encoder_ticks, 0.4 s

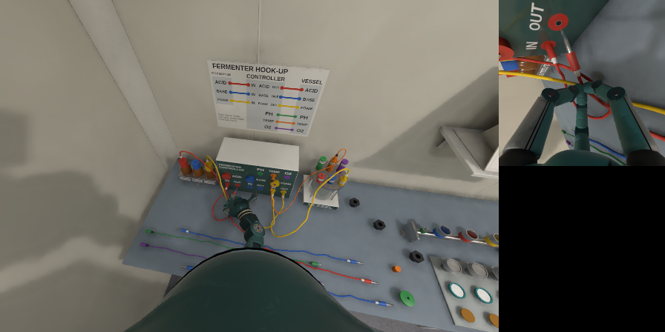R joints 5 -2 72 112 -31 80, 522 93 50, 56 47 -68, -75 -7 -66, 0, tips 0 -4 151, 9 5 152, -7 4 153. Torso joints 837. Base. Camera 105 -1 875, 61 -1 -79, -1 -100 0
2102,2029,2873,3327,1693,2957,0,0,-4,151,9,5,152,-7,4,153,837,0,0,2048

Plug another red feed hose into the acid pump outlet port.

2109,2035,2870,3315,1689,2968,22,0,15,139,-18,-11,132,20,-11,131,837,0,0,2048
